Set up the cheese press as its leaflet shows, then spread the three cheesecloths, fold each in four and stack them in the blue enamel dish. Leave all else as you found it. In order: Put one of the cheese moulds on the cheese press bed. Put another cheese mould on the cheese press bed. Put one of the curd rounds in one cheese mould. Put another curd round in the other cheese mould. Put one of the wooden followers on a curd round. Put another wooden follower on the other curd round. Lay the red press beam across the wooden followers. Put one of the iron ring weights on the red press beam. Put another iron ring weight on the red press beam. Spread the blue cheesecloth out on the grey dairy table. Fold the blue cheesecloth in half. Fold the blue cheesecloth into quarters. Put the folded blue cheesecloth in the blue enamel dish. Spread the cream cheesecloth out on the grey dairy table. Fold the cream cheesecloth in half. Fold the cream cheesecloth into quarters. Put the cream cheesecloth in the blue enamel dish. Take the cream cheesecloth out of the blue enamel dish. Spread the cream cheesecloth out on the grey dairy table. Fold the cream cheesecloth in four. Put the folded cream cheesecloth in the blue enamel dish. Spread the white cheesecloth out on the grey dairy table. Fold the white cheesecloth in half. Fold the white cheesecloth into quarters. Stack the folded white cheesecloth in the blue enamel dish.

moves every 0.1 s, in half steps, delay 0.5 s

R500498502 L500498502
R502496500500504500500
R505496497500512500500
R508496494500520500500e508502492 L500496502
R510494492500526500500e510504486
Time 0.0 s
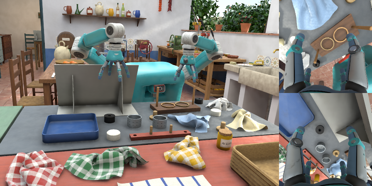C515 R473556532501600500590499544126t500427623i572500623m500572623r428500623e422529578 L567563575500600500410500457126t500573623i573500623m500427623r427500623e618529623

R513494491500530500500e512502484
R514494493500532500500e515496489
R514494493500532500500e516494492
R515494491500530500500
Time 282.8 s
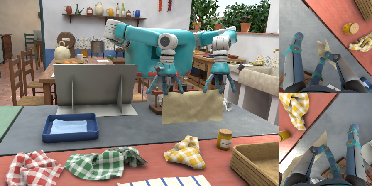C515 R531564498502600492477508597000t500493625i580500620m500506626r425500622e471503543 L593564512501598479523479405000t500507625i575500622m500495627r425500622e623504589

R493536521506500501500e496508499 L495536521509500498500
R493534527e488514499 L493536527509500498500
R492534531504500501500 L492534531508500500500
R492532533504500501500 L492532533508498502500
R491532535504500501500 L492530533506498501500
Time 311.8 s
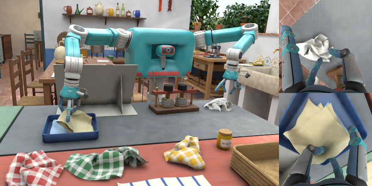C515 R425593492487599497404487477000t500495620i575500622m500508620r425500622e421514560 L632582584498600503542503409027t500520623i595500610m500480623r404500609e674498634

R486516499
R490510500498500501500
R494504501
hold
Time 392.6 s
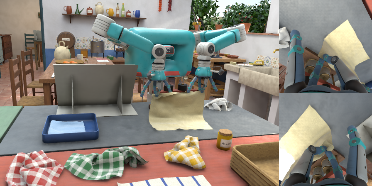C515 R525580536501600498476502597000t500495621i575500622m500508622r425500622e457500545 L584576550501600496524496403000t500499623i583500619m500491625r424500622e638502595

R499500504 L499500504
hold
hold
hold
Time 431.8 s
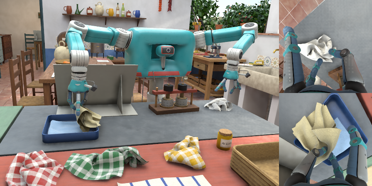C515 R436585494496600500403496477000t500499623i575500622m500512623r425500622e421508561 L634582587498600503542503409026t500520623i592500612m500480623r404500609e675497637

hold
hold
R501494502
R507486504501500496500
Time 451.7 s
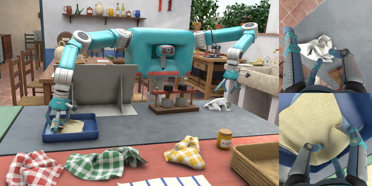C515 R415603489483599497404483477023t500483623i575500622m500519623r425500622e426520557 L634582587498600503542503409026t500520623i592500612m500480623r404500609e675497637

R492472500500500502500
R488456499497500505500
R487448501498500508500
R495444503498500508500
R507444506
R522450510500500498500
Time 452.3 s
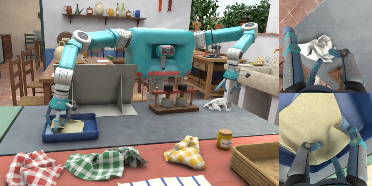C515 R414602489483598497404483477026t500480623i575500622m500520623r425500622e425519558 L634582587498600503542504409026t500520623i592500612m500480623r404500609e675497637

R532456512502500492500
R538460513503500488500
R541464510503500488500
R546468507502500490500
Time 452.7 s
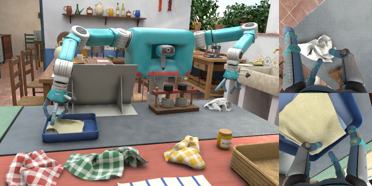C515 R413591489478597495405478478026t500480623i575500622m500520623r425500622e422511560 L634582587498600503542504409026t500520623i592500612m500480623r404500609e675497637

R549472504502500492500
R551480500500502492500e510486494
R553486494500502492500
R553492493500502492500
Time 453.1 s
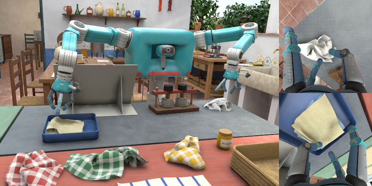C515 R420582492484599496404483477026t500480623i575500622m500520623r425500622e420506562 L634582587498600503542504409026t500520623i592500612m500480623r404500609e675497637

R554494491498502491500
R552496488498502493500
R552496488498502493500
R550496490498502493500
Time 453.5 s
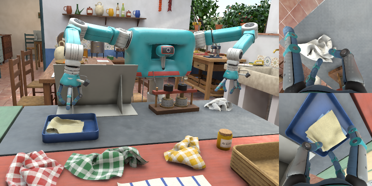C515 R431577492490599497403489478026t500480623i575500622m500520623r425500622e422504561 L634582587498600503542503409026t500520623i592500612m500480623r404500609e675497637

R543496492
R532496494499500496500
R524496496
R513498499
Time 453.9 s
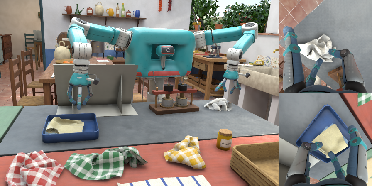C515 R443577489495600496402495479026t500480623i575500622m500520623r425500622e425505558 L634582587498600503542503409026t500520623i592500612m500480623r404500609e675497637

hold
hold
hold
R516496512500508498500i517500490r482500490 L493498502500496500500
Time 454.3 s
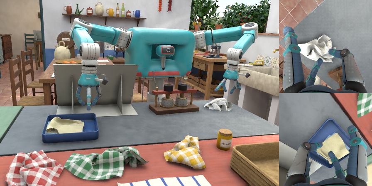C515 R451576487499600495402498480026t500480623i575500622m500520623r425500622e428505556 L634582587498600503542503409026t500520623i592500612m500480623r404500609e675497637

R534496523502516499500i521500487r479500487 L485500502500490500500
R552496531502524499500i516500490r485500491 L477502503498486500500
R565498539502530499500i509500493r493500495 L470504503499482498500
R570498542502532499500r497500497 L468504504499480498500
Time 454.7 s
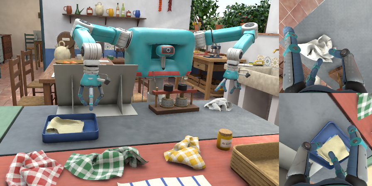C515 R452577487499600495402498480026t500480623i575500622m500520623r425500622e429505556 L634582587498600503542503409026t500520623i592500612m500480623r404500609e675497637

R569496540502532499500r497500497e516486492 L468502504498480500500
R567498539504532499500r497500497 L468502504498480500500
R567498537502532499500r498500498 L470502505498482500500
R563500536502532500500 L470502503498482500500
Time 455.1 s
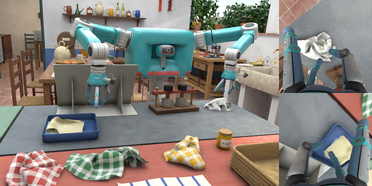C515 R463576493500600497400500496026t500480623i594500610m500520623r407500611e429504556 L629583587498600502551503414026t500520623i592500612m500480623r404500609e674498634

R559502535502532500500 L470502503498480500500
R558504533502532499500r498500498 L472504504498480500500e487500476
R556504530500532498500r496500496 L476504504500480498500
R554504530500532500500 L476506504500480498500
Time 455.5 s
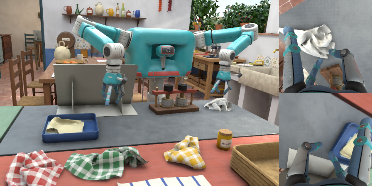C515 R478577501500600499402500520026t500480623i596500609m500520623r407500612e433501554 L623584588499600501562502422026t500520623i592500612m500480623r404500609e672499630

R553506529500532500500 L474510504498480500500
R551506527500532500500 L470520505498482500500
R549508526500532500500 L468528506500482500500
R546506524500530500500 L472532505500482500500
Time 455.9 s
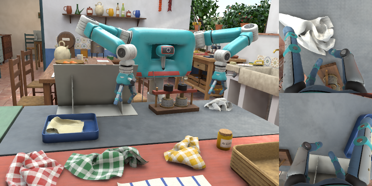C515 R491578508500600500409500542026t500480623i596500609m500520623r408500613e437501551 L617586589500600501573501432026t500520623i592500612m500480623r404500609e670499625

R540504522498526500500 L479530503500484500500
R531502518498520500500e522496493 L487522503500488500500
R521502513500514500500e520496495 L491514504500490500500
R513500507500508500500 L495508503
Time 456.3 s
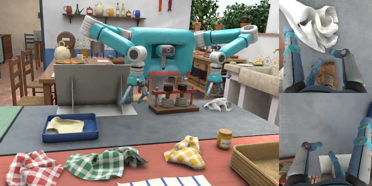C515 R502580514500600501422500563026t500480623i596500609m500520623r408500612e444501549 L611590589500600500582500443026t500520623i592500612m500480623r404500609e667503620

hold
hold
hold
L499500504498494500500
